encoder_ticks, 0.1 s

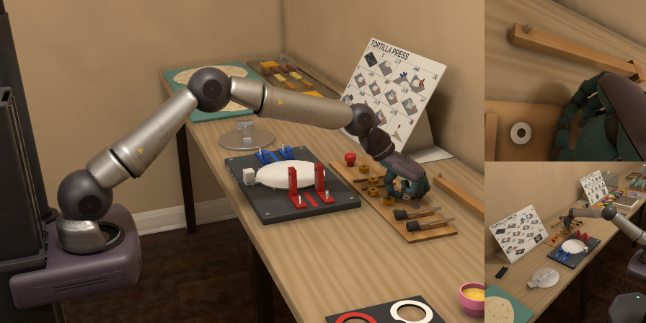R joints -8 59 -20 51 -2 39 34, 794 -49 4, 0 0 -100, 86 -50 0, 6, tips 18 31 107, 18 61 108, 6 44 68, -10 40 60, -21 39 54. Torso joints 581. Base. Camera 119 -1224 682, 21 90 -39, 96 -26 -7
1956,2717,1818,2629,2021,2497,2435,6,18,31,107,18,61,108,6,44,68,-10,40,60,-21,39,54,581,0,0,2048

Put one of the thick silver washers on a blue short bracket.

1957,2720,1818,2627,2021,2497,2436,0,18,34,105,19,56,106,6,45,65,-10,41,58,-21,40,53,581,0,0,2048
